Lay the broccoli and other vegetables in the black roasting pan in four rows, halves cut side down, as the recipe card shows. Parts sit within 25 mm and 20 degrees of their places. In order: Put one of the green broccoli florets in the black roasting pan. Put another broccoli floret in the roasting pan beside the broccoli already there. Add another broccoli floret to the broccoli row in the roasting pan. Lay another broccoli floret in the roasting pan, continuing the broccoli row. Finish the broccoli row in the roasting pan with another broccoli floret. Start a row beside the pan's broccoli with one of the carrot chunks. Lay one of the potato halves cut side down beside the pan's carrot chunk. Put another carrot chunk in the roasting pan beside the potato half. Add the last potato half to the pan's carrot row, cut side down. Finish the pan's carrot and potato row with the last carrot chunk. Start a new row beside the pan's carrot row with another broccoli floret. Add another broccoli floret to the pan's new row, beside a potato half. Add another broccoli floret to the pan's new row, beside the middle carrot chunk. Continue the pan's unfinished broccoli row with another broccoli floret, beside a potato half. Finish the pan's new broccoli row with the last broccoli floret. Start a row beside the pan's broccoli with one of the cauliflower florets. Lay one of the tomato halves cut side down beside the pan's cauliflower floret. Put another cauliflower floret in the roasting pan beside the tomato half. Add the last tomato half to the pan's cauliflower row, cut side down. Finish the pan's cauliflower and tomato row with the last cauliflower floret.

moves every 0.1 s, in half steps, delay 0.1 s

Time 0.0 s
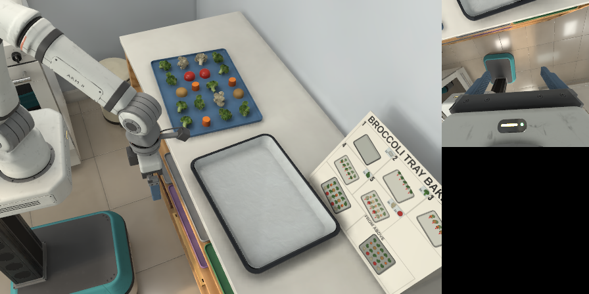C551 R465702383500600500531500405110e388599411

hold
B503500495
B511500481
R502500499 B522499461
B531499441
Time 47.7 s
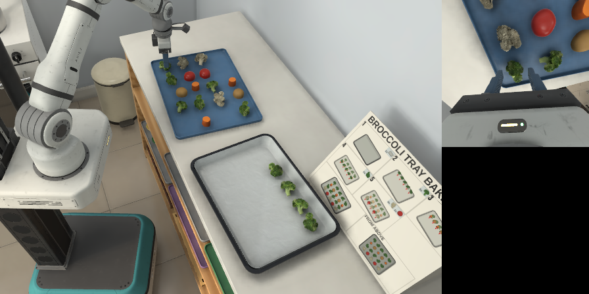C551 R453749556500600500517500402055e421631492

R500526500
R502522499
R500516500500500500482
R499510498
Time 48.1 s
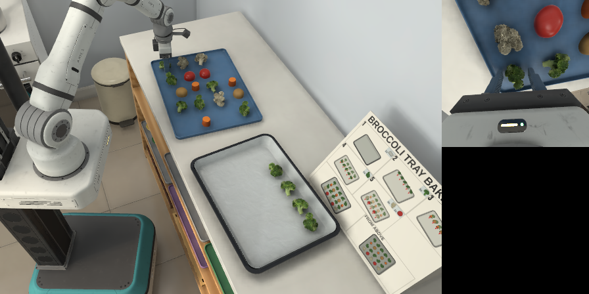C551 R453754556500600500517500402055e422633493

R500504500
hold
hold
hold
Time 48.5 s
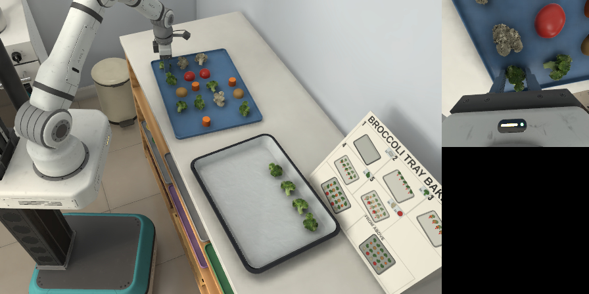C551 R453755556500600500517500402041e422634494

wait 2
R500486500
R500466500
R504438494
R512422482
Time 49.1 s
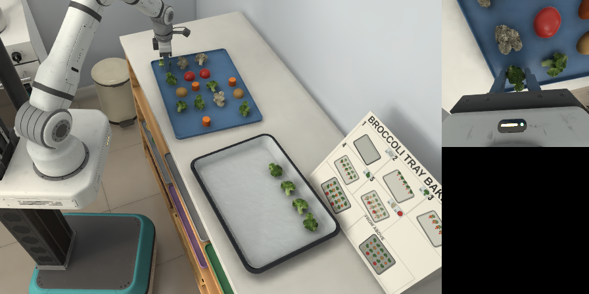C551 R453751556500600500517500402041e422632492

R535426458500496500500
R556444436498490501500
R570468422498484501500
R574484416500482500500
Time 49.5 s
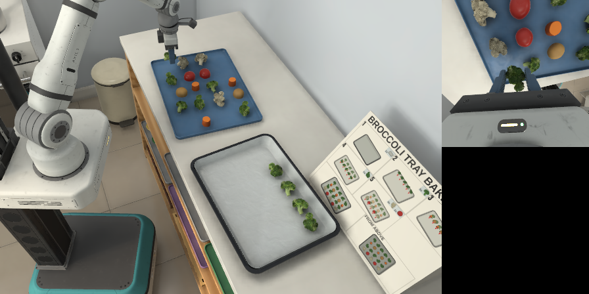C551 R462737546500600500522500403041e422623483

R573494414500480500500
R575496413500478500500
R576500415497478499500
R576500415497478499500
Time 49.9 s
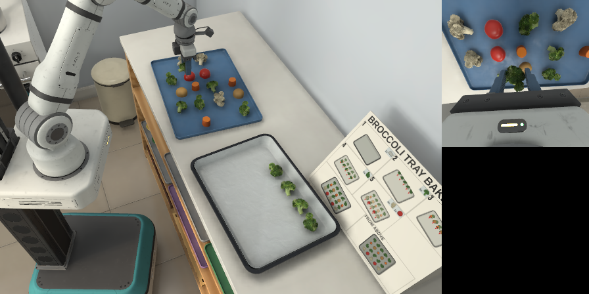C551 R478735527500600501537501407041e429619473

R573500414499478498500
R573500414500478500500
R573498414500480500500
R576500415499480498500
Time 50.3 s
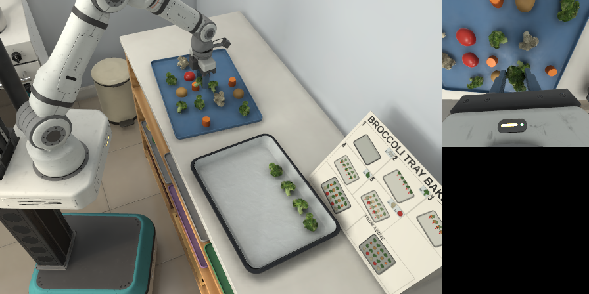C551 R493735509499600500552501414041e436618464

R576500415499478498500
R573500414499478498500
R573498414499478498500
R573498414499478498500
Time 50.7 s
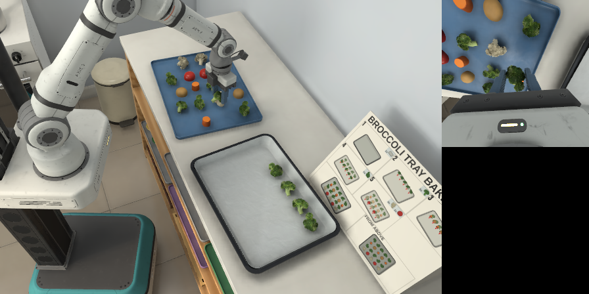C551 R509736491500600501565500424041e444619456

R573500414498480501500
R576502415498480501500
R574502416499478498500
R573504414499478498500
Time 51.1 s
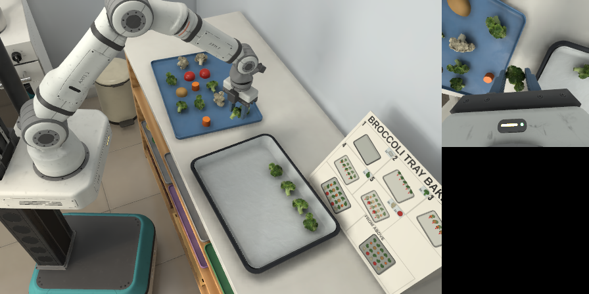C551 R525736473499600500576501435041e452623447

R573506414499478498500
R573512419499480498500
R563518427500484500500
R551522440500488500500
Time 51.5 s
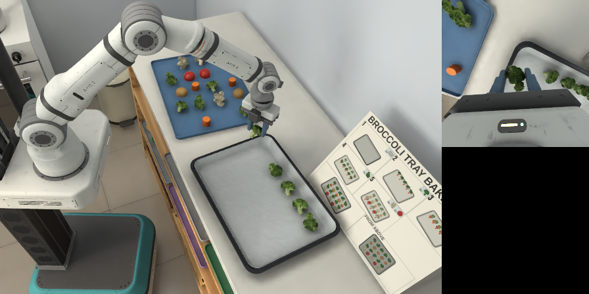C551 R540738455500600500585500447041e461629439

R535522458499492498500
R521518476499496498500
R509510490
hold
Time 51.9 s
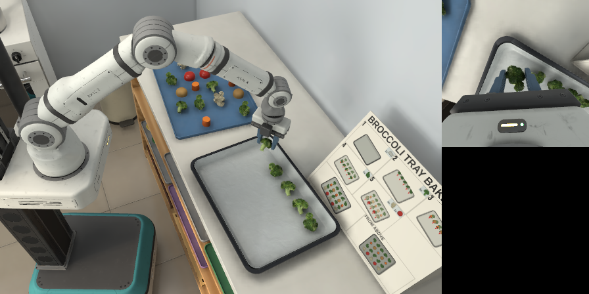C551 R547742447500600500588500452041e467636435

hold
hold
hold
hold
R499520503
